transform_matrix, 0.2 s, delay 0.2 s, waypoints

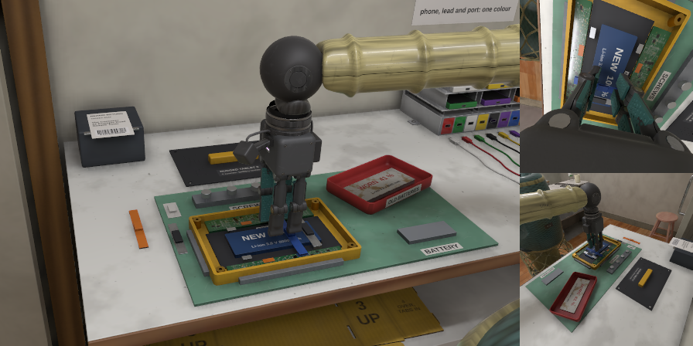R 634 -3 52, 0 1 -100, 100 1 0, 29. Camera -31 285 513, 82 -31 -47, -33 -94 5
matrix: -0.006 1.000 0.001 0.634 1.000 0.006 0.007 -0.003 0.007 0.001 -1.000 0.052; gripper: 0.029

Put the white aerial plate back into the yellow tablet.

matrix: -0.007 1.000 -0.004 0.687 1.000 0.007 0.004 0.060 0.004 -0.004 -1.000 0.059; gripper: 0.034
